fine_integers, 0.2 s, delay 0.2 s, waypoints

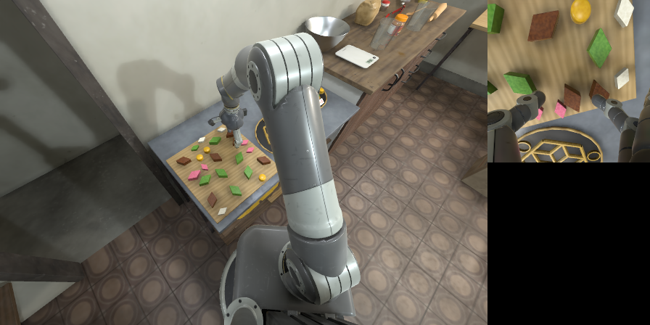R 598 253 78, 3 2 -100, 89 45 4, 74, tips 0 -50 176, 30 122 159, 0 48 178, -30 122 159. Camera 10 162 783, 53 4 -84, 7 -100 0
59776,25325,7787,16347,26621,525,7425,0,-4965,17557,3034,12233,15915,0,4791,17804,-3034,12232,15916

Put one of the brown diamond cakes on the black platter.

60615,24783,7787,22131,21923,373,7505,0,-5011,17559,3034,12589,15565,0,4831,17807,-3034,12588,15566
